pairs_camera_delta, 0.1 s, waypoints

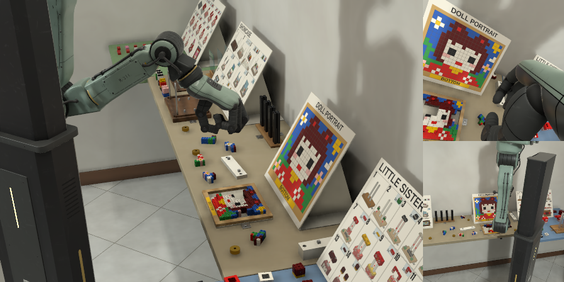R 29 -16 1631, 4 90 43, 99 2 -15, 9, tips 22 36 129, 24 76 131, 8 52 89, -13 49 79. Base. Camera 940, -5 -90 -43

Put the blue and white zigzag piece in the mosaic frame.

position x=+4 y=-8 z=+9 grip=+9 thumb thumb_x=+0 thumb_y=-7 thumb_z=+0 index index_x=-1 index_y=+7 index_z=-1 middle middle_x=+0 middle_y=+0 middle_z=-1 ring ring_x=+0 ring_y=-1 ring_z=-1 | base forward=+0 left=+0 turn_left=+0.0
